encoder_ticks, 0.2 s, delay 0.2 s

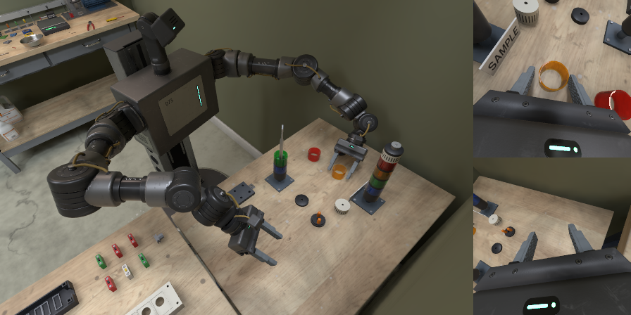R joints 116 39 -115 92 -41 -5 -57, 722 -243 188, 68 28 -68, 38 -93 0, 62. L joints 94 26 -131 45 -14 65 -116, 705 231 20, 0 -73 -68, -100 0 0, 66. Torso joints 554. Base. Camera 880 -498 862, -48 48 -73, 76 64 -8
3372,2493,742,3096,1579,1992,1403,62,3120,2340,557,2565,1893,2791,731,66,554,0,0,2048

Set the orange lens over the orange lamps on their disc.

3372,2493,742,3096,1579,1992,1403,62,3118,2339,557,2561,1894,2793,731,46,554,0,0,2048
